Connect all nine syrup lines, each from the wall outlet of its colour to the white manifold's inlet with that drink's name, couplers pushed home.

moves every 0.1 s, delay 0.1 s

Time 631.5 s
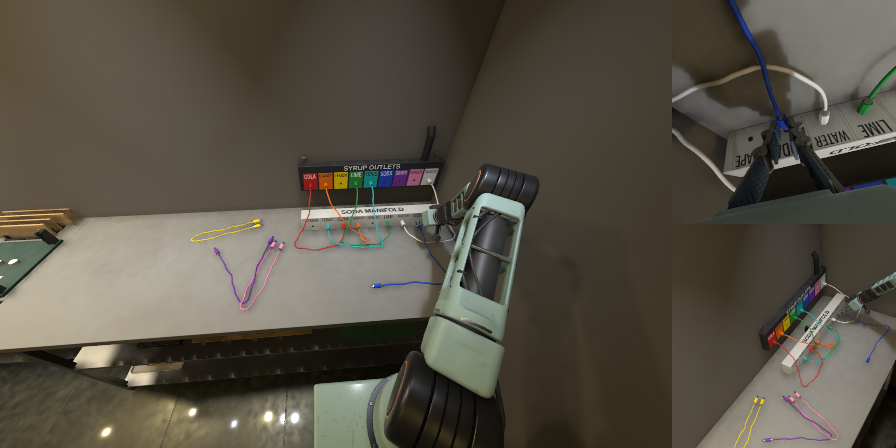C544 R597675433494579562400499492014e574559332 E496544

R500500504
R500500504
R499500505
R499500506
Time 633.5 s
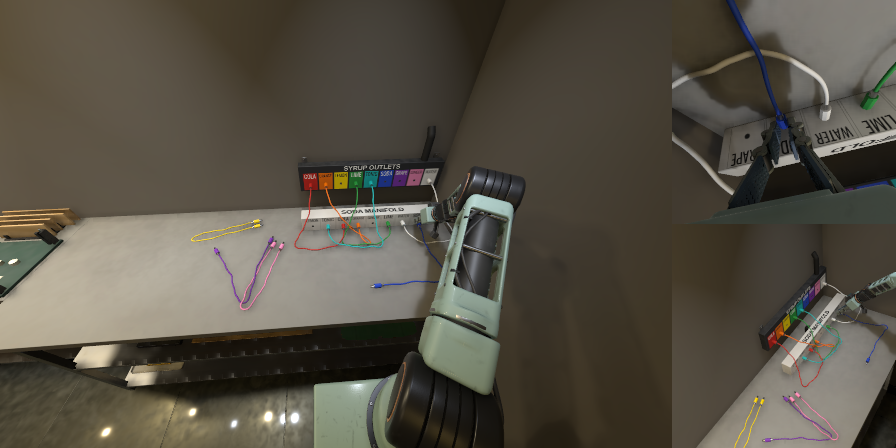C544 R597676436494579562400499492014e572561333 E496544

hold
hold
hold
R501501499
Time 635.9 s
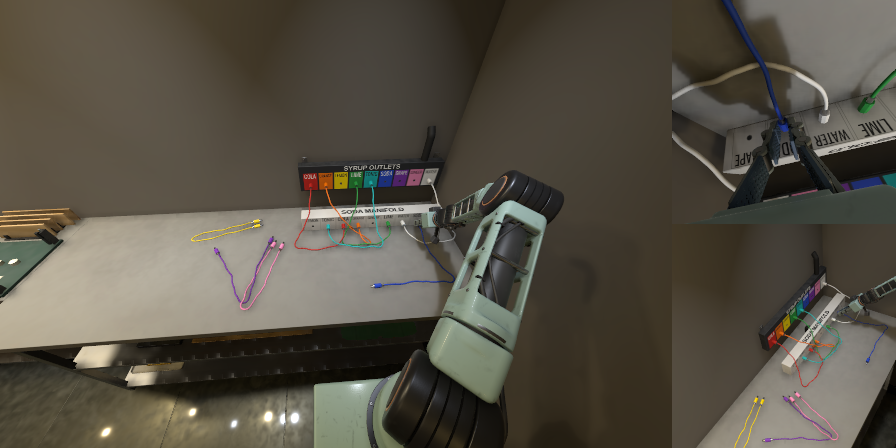C544 R597676433494574567400499492014e583561327 E496544

R500499503501498500500
R500498508502497500500e496504504
R499497512502498500500e495505505
R498496515503500500500e497505504
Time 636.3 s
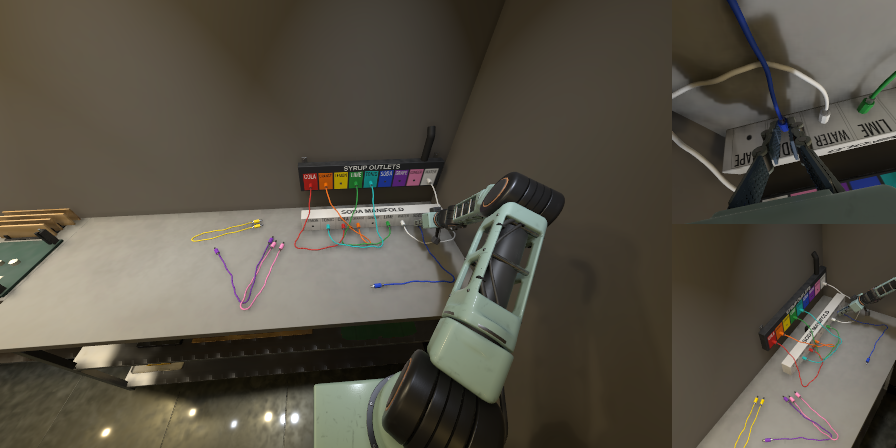C544 R597676434492574567401499489014e582562328 E496544

R498496516e501507502
R498496518504500500500e503508501
hold
hold
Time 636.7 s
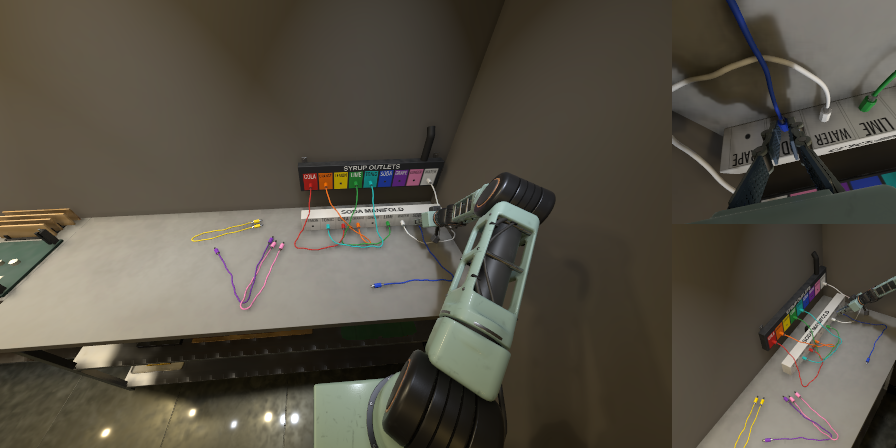C544 R597676436492574567401499490014e581563329 E496544

hold
R498497514
R498499512503501500500
R498499508501501500500
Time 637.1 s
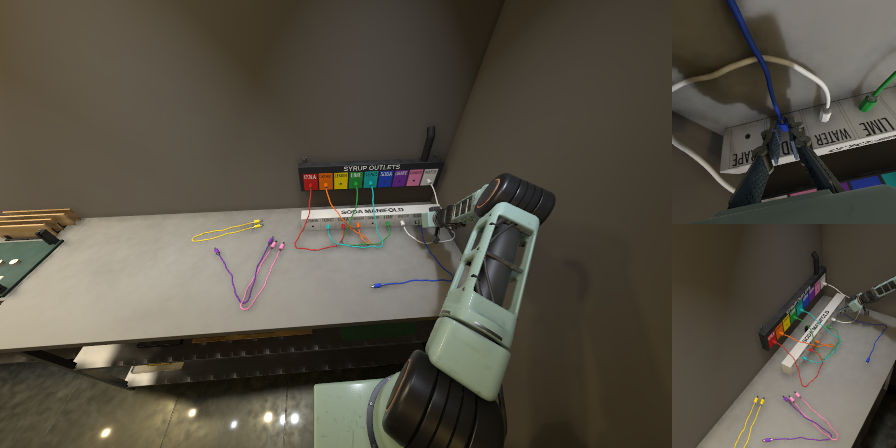C544 R597676435493573568400499490014e582563329 E496544

R499499503499500500500
R499500500499500500500
R499500498
hold
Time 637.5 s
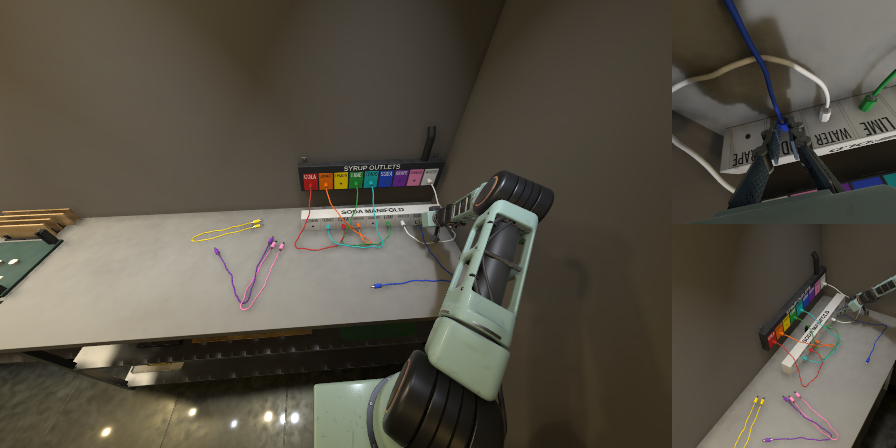C544 R597676434493574567400499491014e581562328 E496544

R500500498499499500500
hold
hold
R499500497500500500515
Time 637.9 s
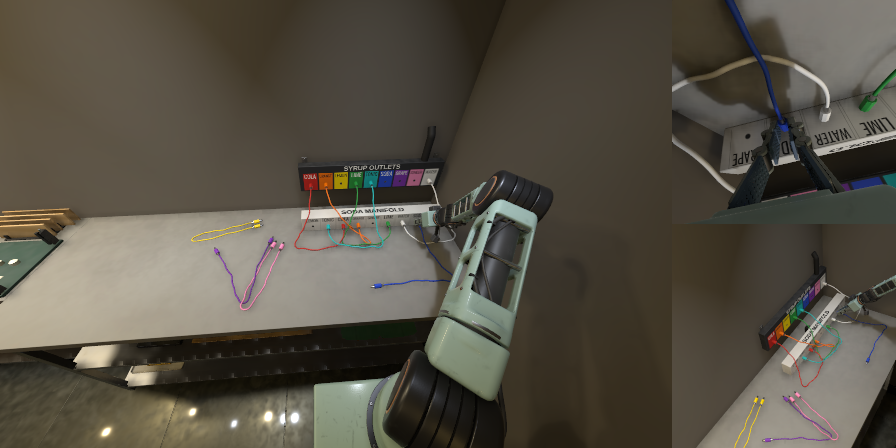C544 R597676435493575566400499490014e580562329 E496544

hold
hold
hold
R500498499
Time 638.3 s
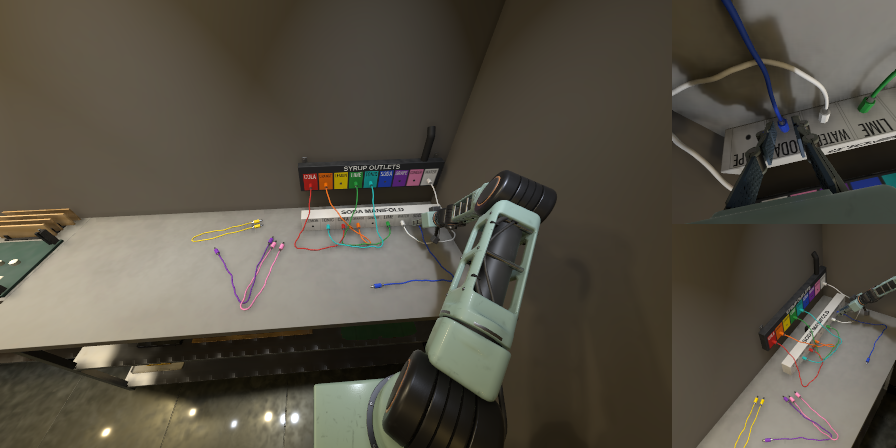C544 R597676434493575566400499490029e581561328 E496544

R501490491500498500500
R502481482500495500500
R503473473499493500500
R502469468499491500500
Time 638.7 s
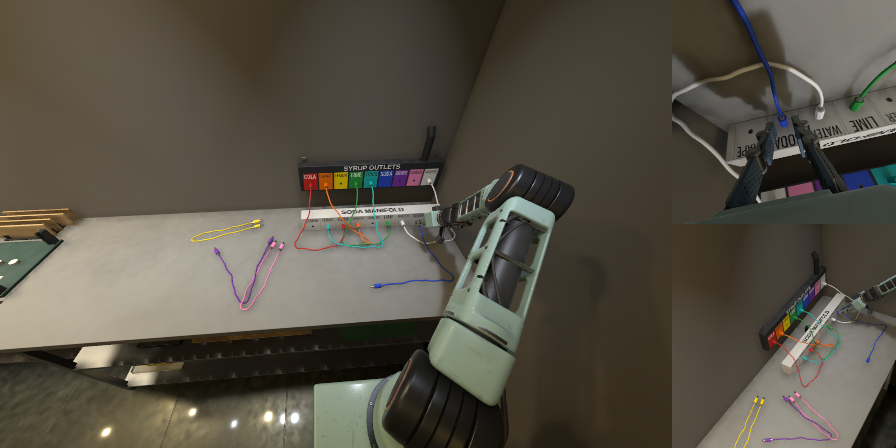C544 R597669427489575566401500484029e583553323 E496544

R499468464499489500500
R495472462499486501500
R488480463499483501500
R482488466499482500500e499484486
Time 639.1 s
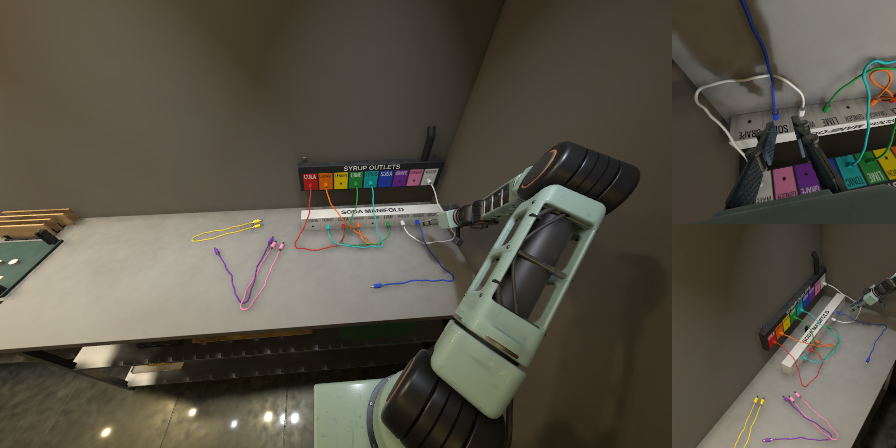C544 R595656411477575562406500465029e584540313 E496544

R478496470499481500500e499491492
R476501472499480500500e501496495
R475504475499481501500e502499498
R474506476499481501500e501501500
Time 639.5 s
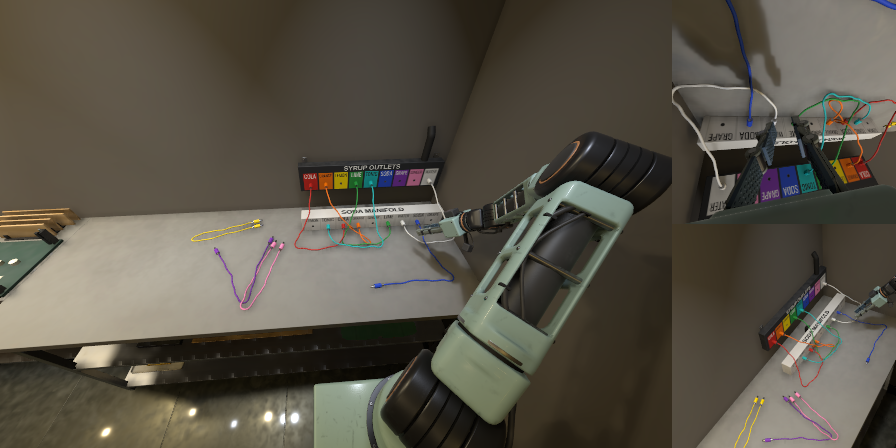C544 R585656399461575553419500441029e584537310 E496544

R474506476499481500500
R474506475499481500500
R474505476500482500500
R475506476500482500500
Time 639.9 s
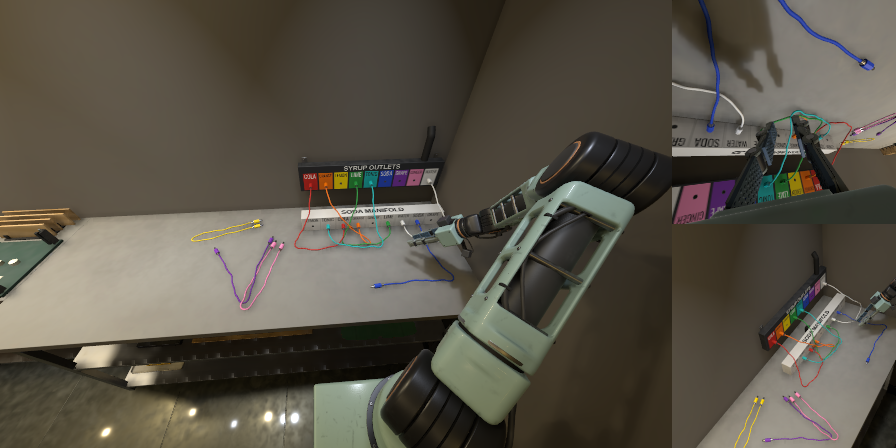C544 R574658389448576540439500421029e585537310 E496544

R475506476499481500500
R475506476499481500500
R475505476500482500500
R474505476500482500500
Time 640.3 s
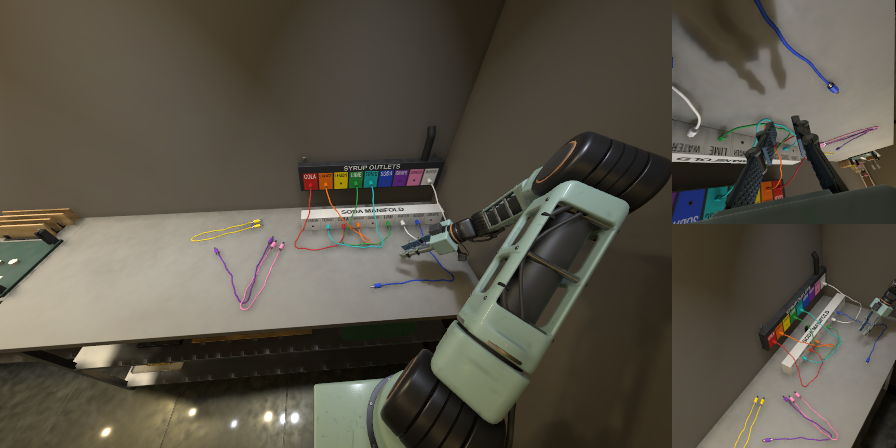C544 R563660378440576524463500407029e584537311 E496544

R474505476499481500500
R475505477499481500500
R476505476500481499500
R476505476500482499500
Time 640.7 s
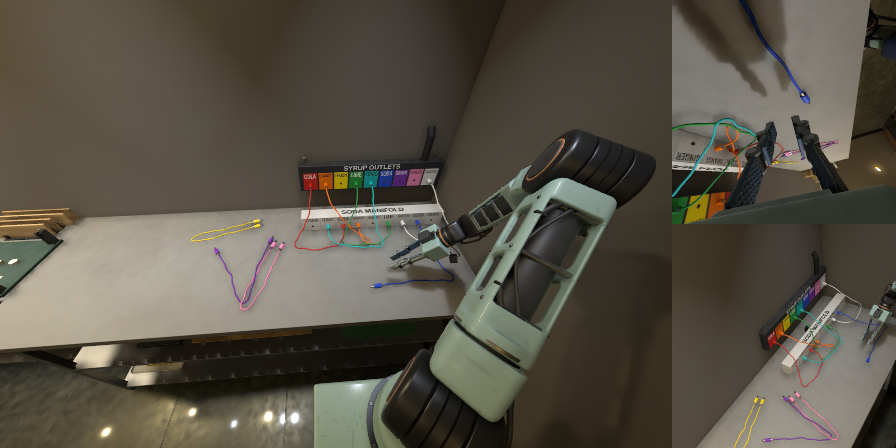C544 R552663368436576507490500400029e581537313 E496544

R477506477500483500500e489500509
R479507480499484500500
R485510486499487500500
R492510492500491500500
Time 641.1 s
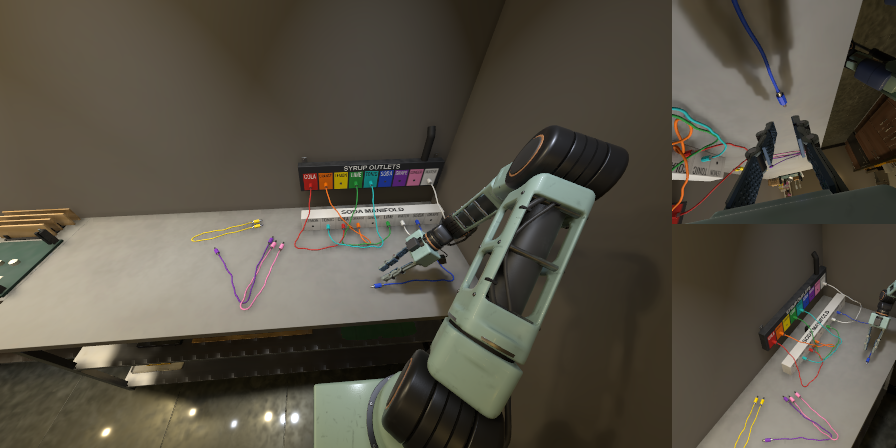C544 R544666359436577491513500401029e577538317 E496544

R497507497500495500500
hold
hold
hold
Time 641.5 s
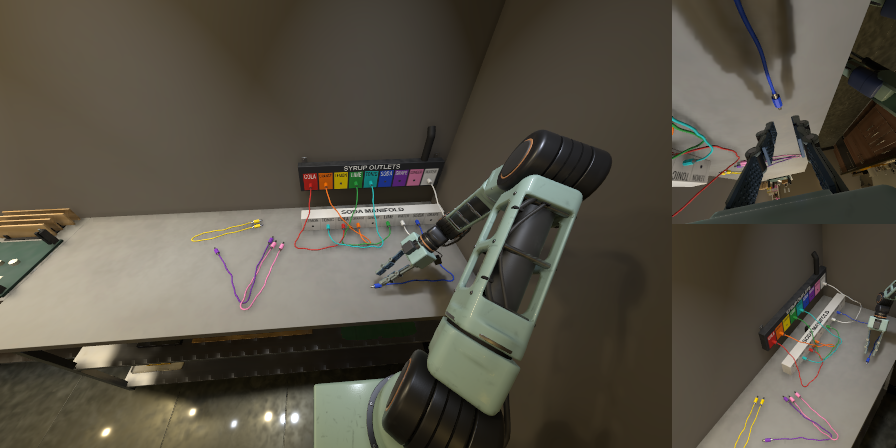C544 R543668358437577489518500402029e577540319 E496544

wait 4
R501510502500501500500
R502521503
R502524503500501500500
R501521502
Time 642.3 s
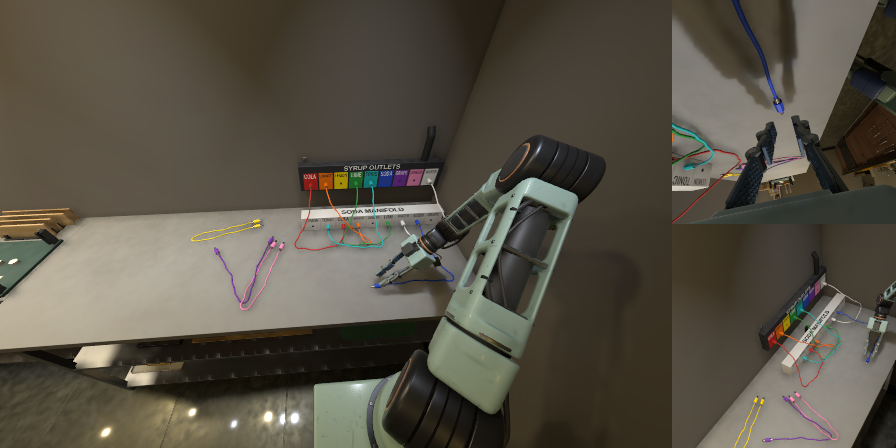C544 R543673359437576489517500401029e579545321 E496544

R500517500
R500514500
R500508500
hold
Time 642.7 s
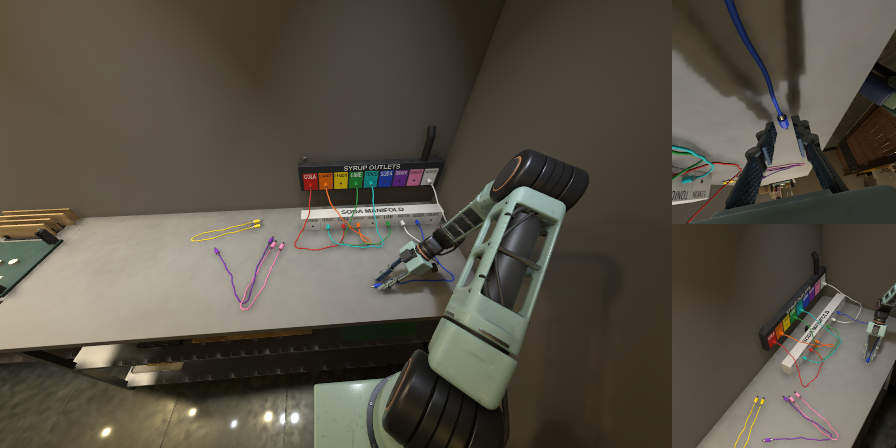C544 R543680359436576489516500401029e580550323 E496544

R500500500
R500500500500500500470
hold
hold
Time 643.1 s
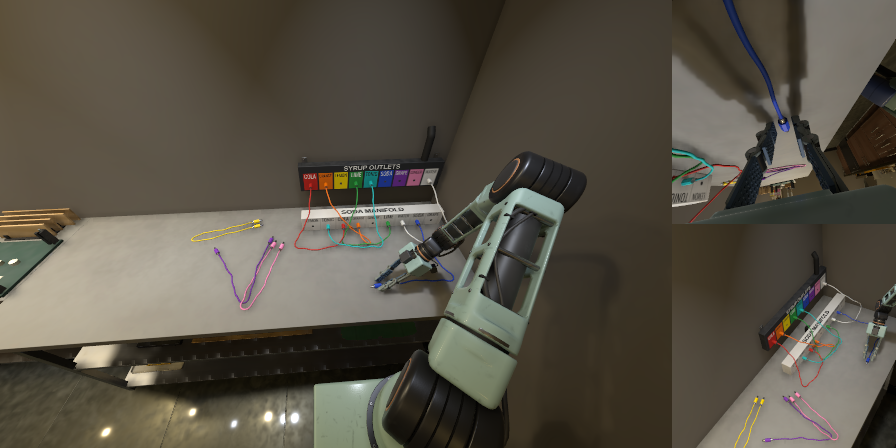C544 R543681359437577489516500401022e580550323 E496544

hold
hold
hold
hold
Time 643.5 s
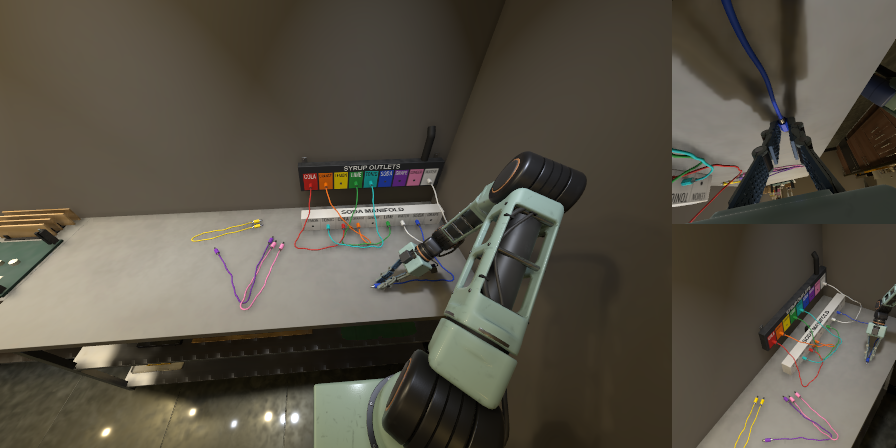C544 R543681359437577489516500401014e580550323 E496544

hold
R500487500500502500500
R500474501500505500500
R501463507500509500500
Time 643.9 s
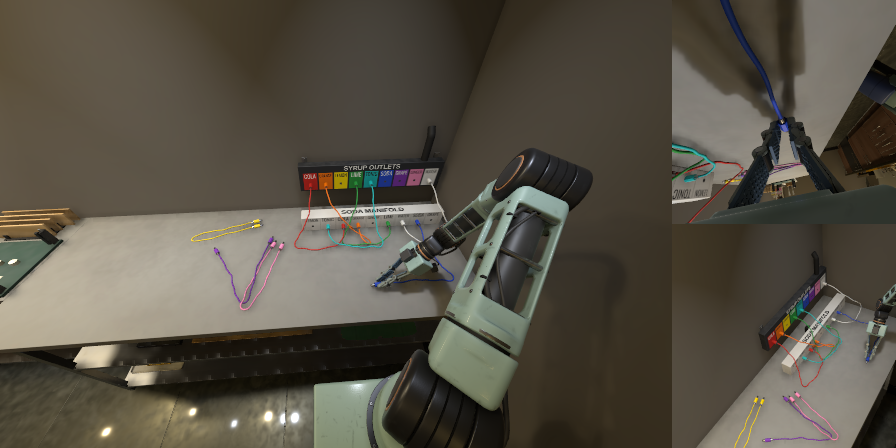C544 R543675360436577492513500401014e580545320 E496544

R502458513500513500500
R503458519500516500500e490470482
R503461523500517501500e489474484
R503464525500518501500
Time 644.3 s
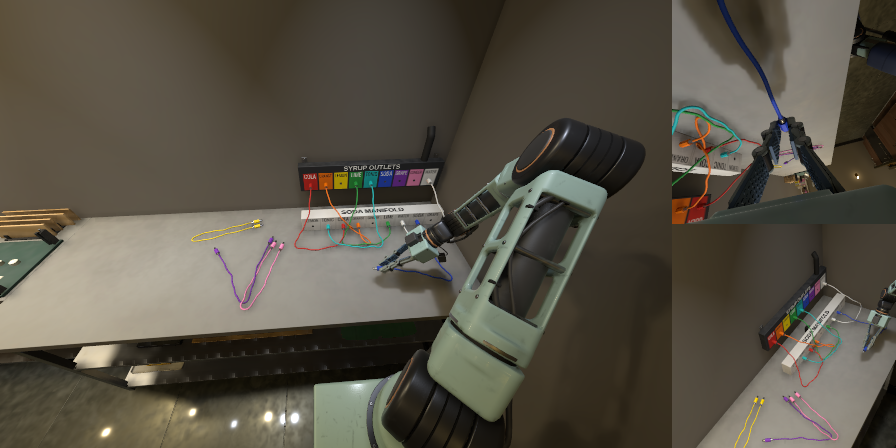C544 R545657367437577506490500400014e575532312 E496544

R504466526500518501500
R505468528500518500500
R505472530500518500500
R505478532501518500500
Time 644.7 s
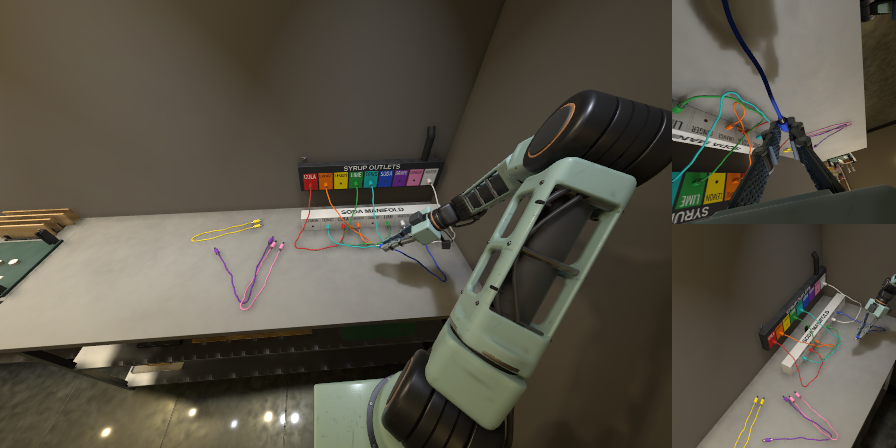C544 R547643379441577523464500407014e571524307 E496544

R506482535501519500500
R507486537501519500500
R507490539500518500500
R507494541500518500500
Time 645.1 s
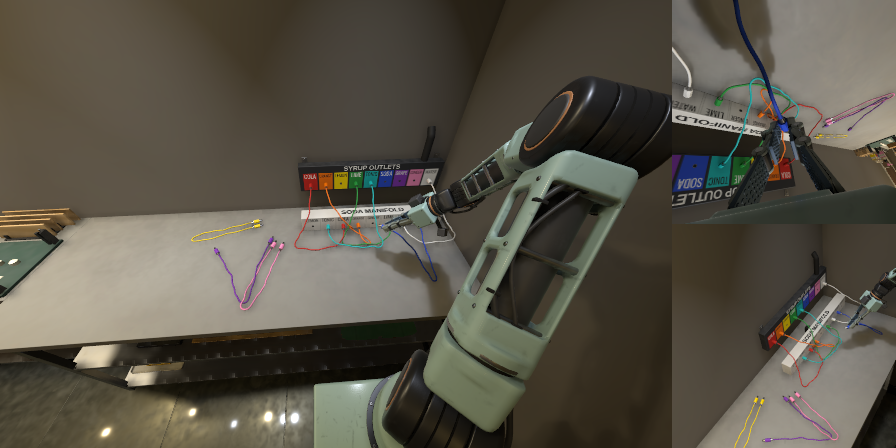C544 R549637395449577538440500420014e567522307 E496544

R508497543501519500500
R508498544501519500500
R509498544501518499500
R508499544501518499500
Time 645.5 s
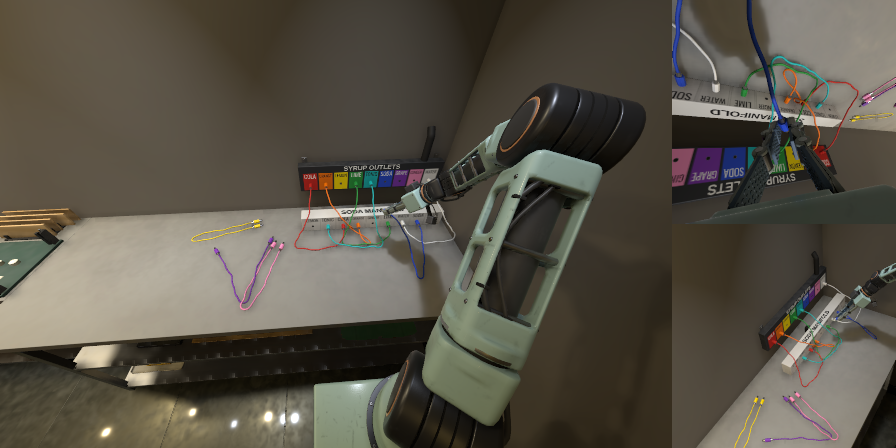C544 R553636414461577551420499440014e563525313 E496544

R508498544501519500500
R508496544500519500500
R509495544500519499500
R508496544501519499500e469514523
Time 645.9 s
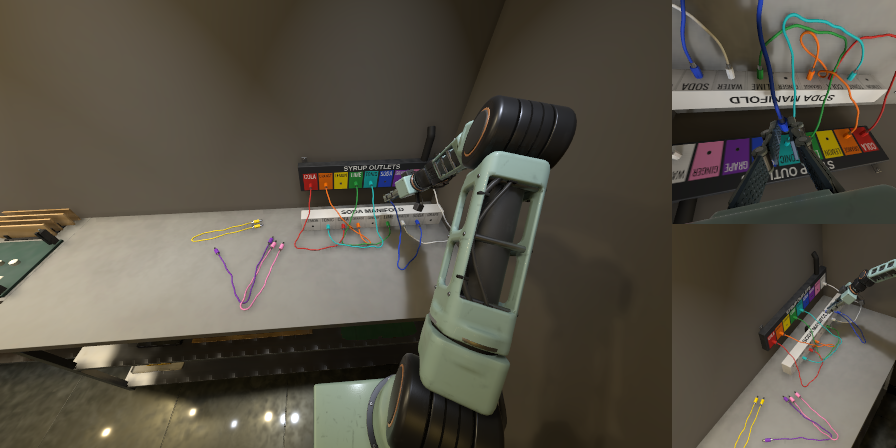C544 R556635433476577559407499464014e555530322 E496544

R507498544501518499500
R505506541501516499500
R502514537501514499500
R500518529501511499500
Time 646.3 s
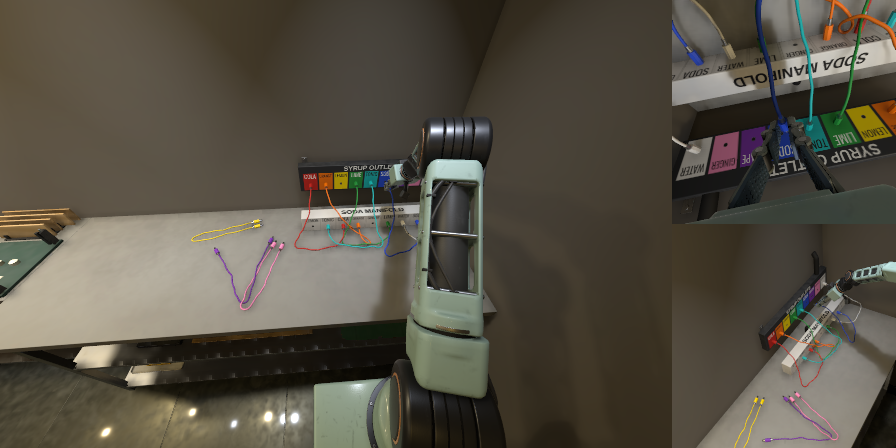C544 R558638451491577563401499487014e542540332 E496544

R499515519501507499500
R500509509
R501503502500501500500
R501500500
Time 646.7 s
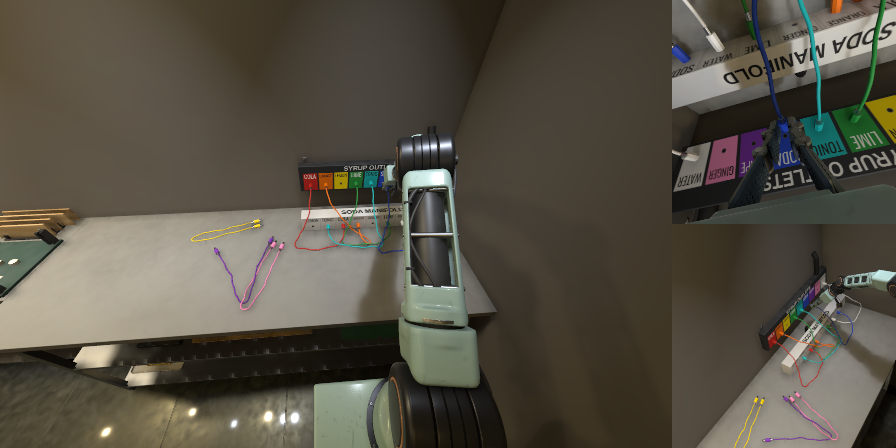C544 R558642456496577564400500494014e538546336 E496544

hold
R500500501
R504500508499499500500
R506500515
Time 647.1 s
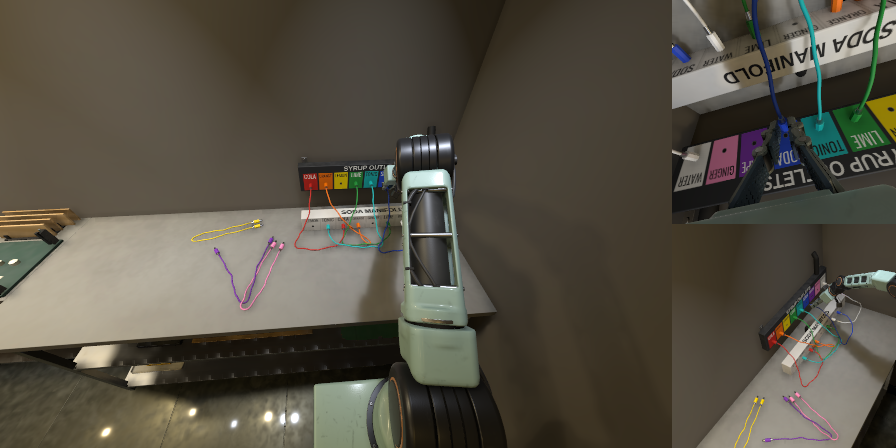C544 R559642458496577563400500493014e539548337 E496544

R505501515499500501500
R501500511
R500499509501500500500
R499499510
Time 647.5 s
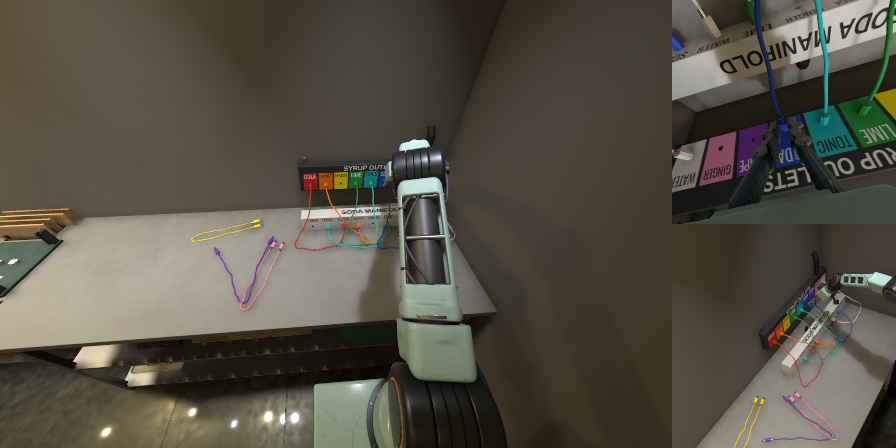C544 R560642463495578563400499493014e539555340 E496544

R500500507
hold
R500499504
hold
R500499505
R499498509503501500500
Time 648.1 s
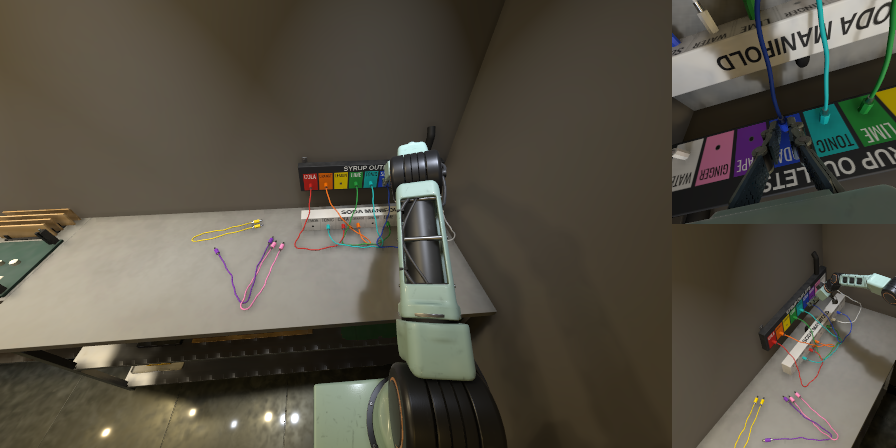C544 R560642464495578562400499493014e539557341 E496544

R499497513
R499497516504500500500
R499496516
R498496519505501500500
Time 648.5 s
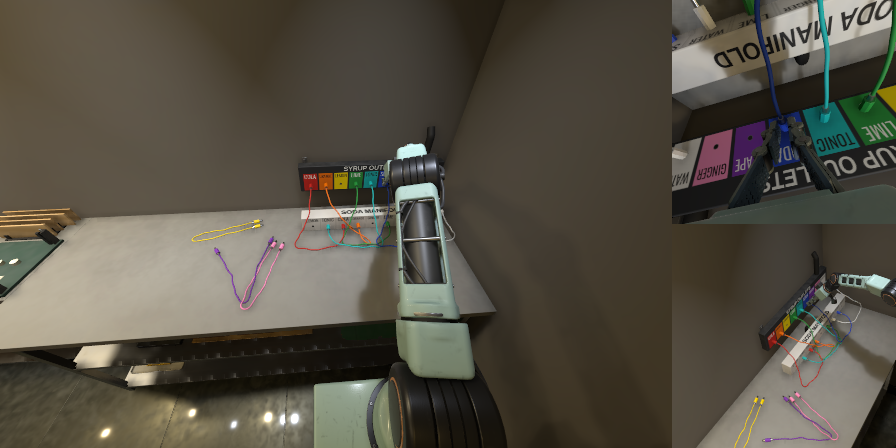C544 R559642466494578562400499492014e539559343 E496544

R498496521506501499500
R498496521
hold
R499496517506501500500
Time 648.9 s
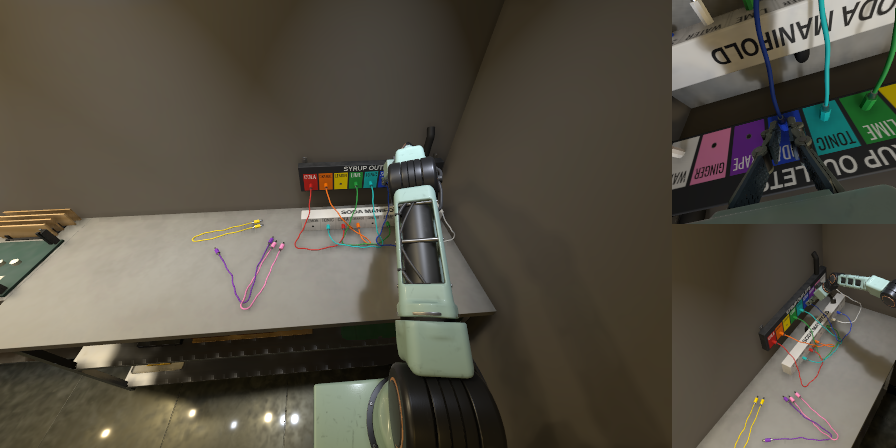C544 R559642468495578563400499493014e539561344 E496544

hold
hold
R499497515
R499499514505500500500
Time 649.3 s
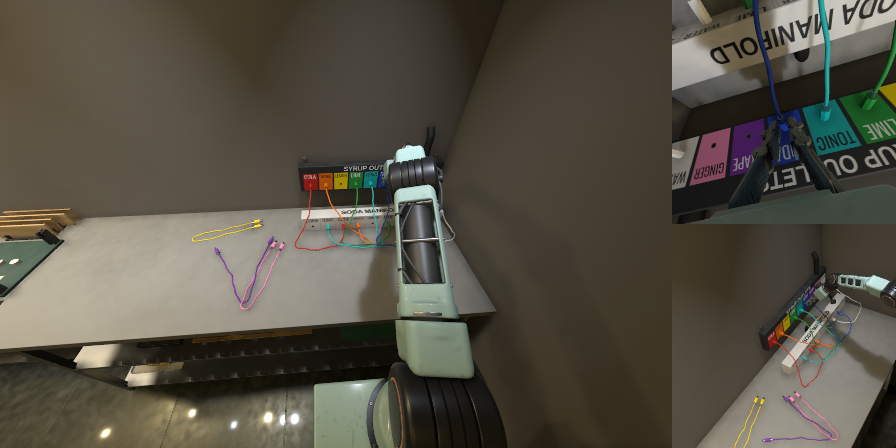C544 R559642468495577563400499493014e539560343 E496544

R499500509503500500500
R500500504501501500500
R500500501
R500500499500500500500
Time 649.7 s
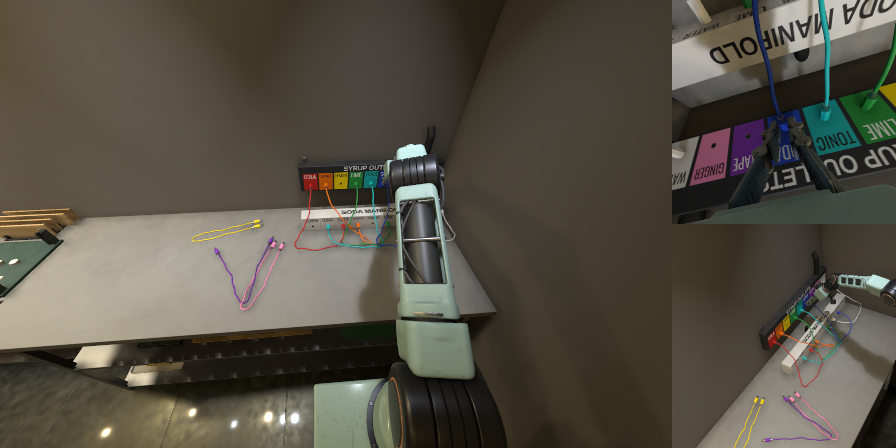C544 R559642466495577564400499494014e539558342 E496544

hold
hold
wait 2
R500500499499500500515
hold
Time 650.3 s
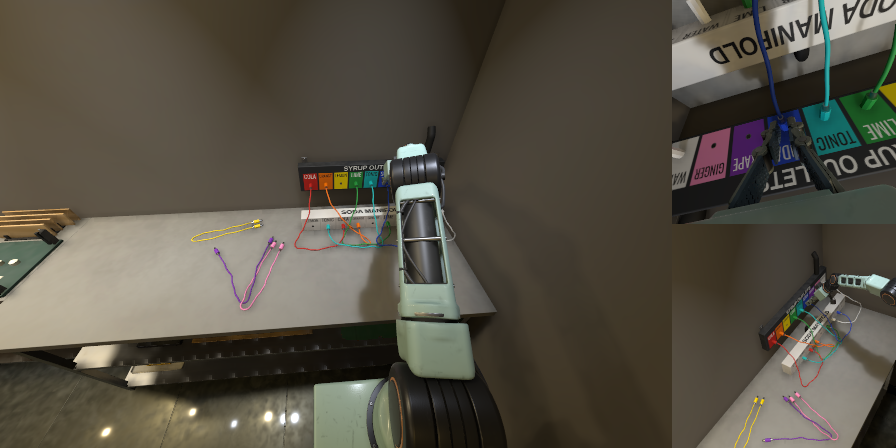C544 R559642466495577563400499493017e539559342 E496544

hold
hold
R500495494
R501486485
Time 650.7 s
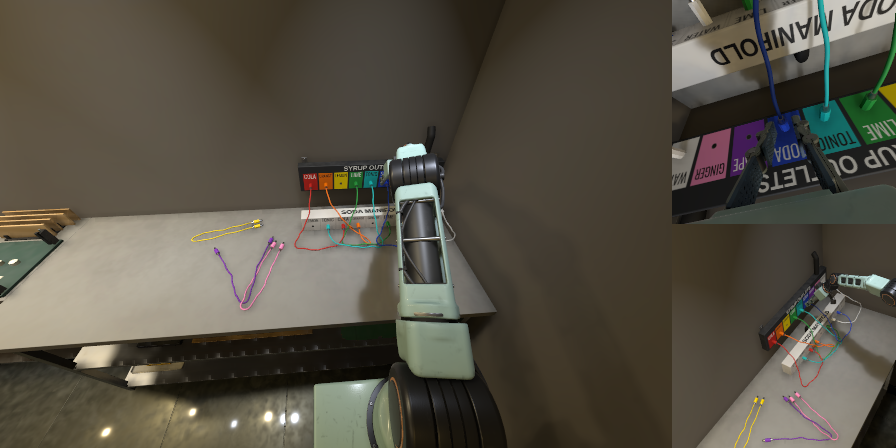C544 R559642465495578563400499493029e539557341 E496544

R494477476501501500500
R481475471501502500500
R467478471500502500500
R457482475500503500500e466468478
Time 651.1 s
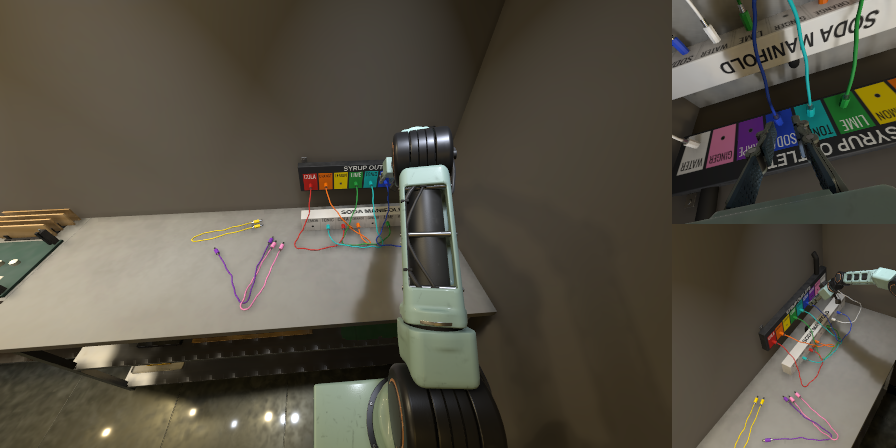C544 R552632454497576565400499496029e534539332 E496544

R452486477500503500500e461474478
R450490477500503500500
R451494477501504500500
R449499477501504500500
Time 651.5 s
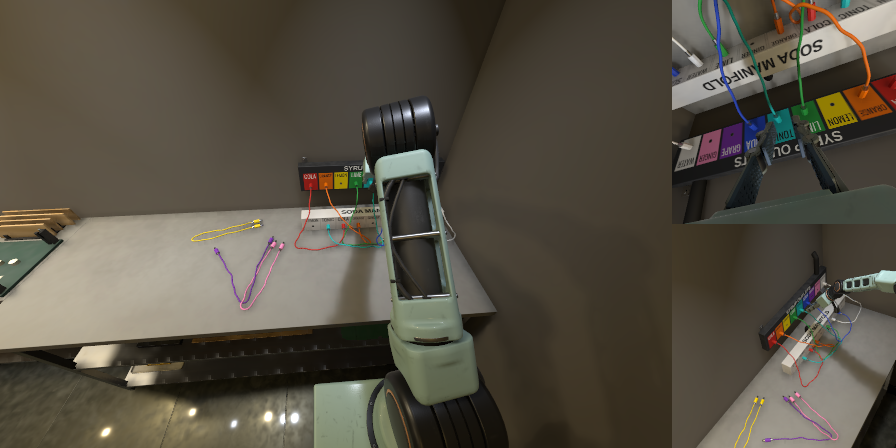C544 R531627444500575566400499501029e518529322 E496544

R449504478500503500500
R450508478500503500500
R451510478501503500500
R451511478501503500500
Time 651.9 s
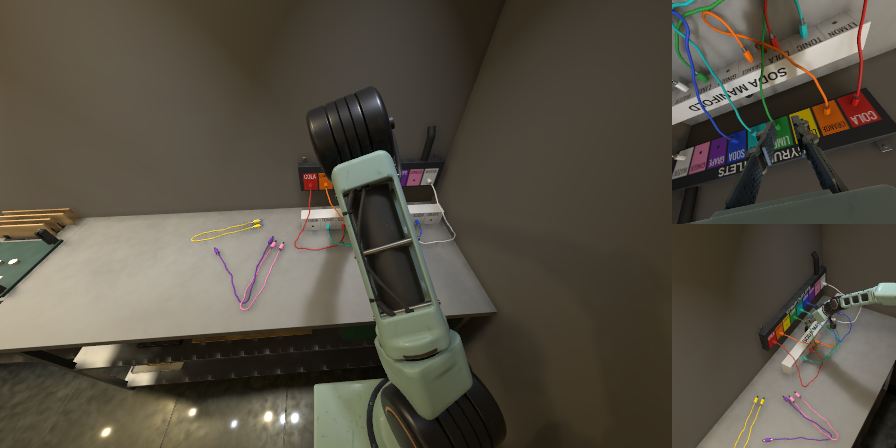C544 R509629434503574567400499505029e501527314 E496544

R452513478501503500500
R451513478500503500500
R451513478501503500500
R451515478501503500500
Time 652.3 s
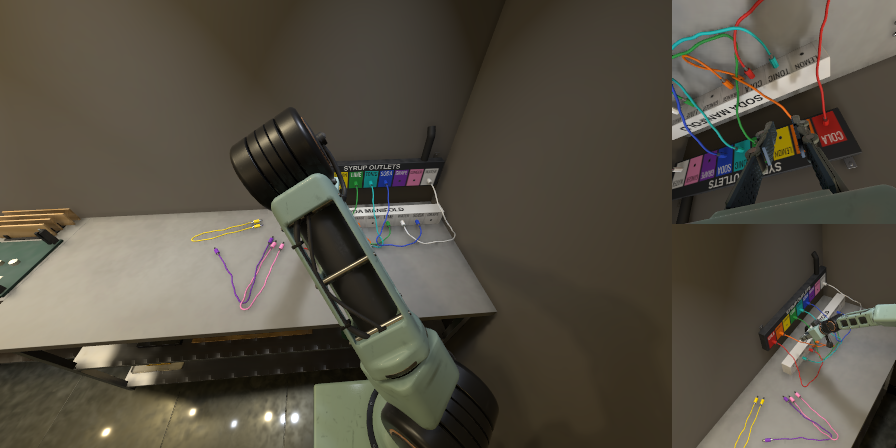C544 R488635424506573568400499510029e481532304 E496544

R452518478501503499500
R453519479501503499500
R454523479501503500500e453544467
R456526480501504500500e459548468
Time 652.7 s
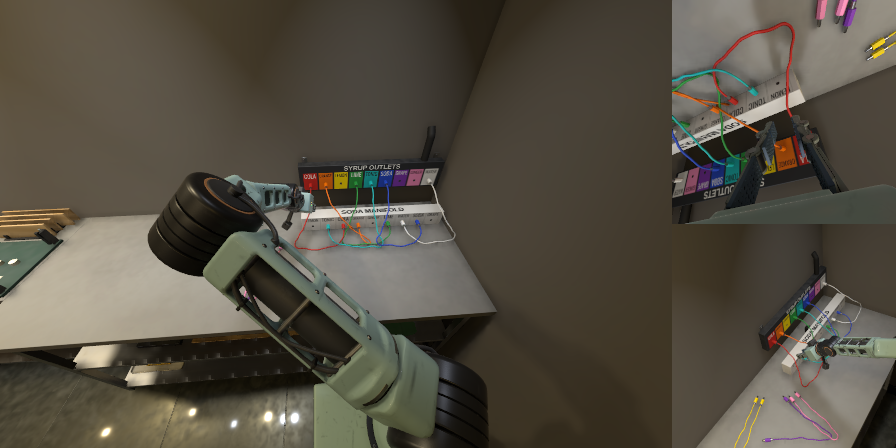C544 R468643415510573568401500514029e460548290 E496544

R457528481501503500500e466550470
R458531482501503500500e472551471
R460532482501503500500
R462532483501503500500
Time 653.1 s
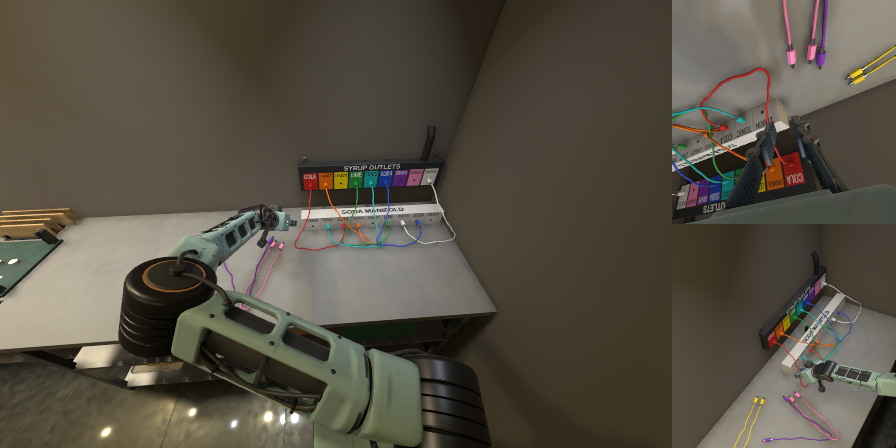C544 R450656406513572568402500519029e447570278 E496544

R470529487501502500500
R480525492501501500500
R490517496501501500500
hold
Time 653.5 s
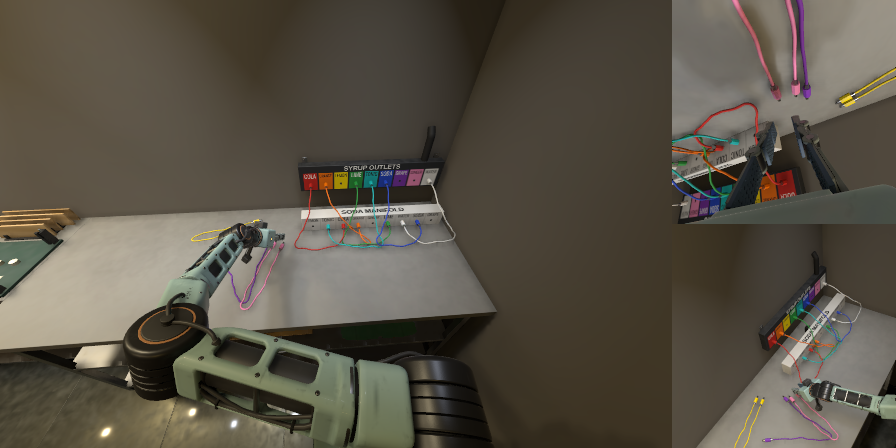C544 R440667402516570569403500522029e444585273 E496544

hold
R500500500
hold
R501507499
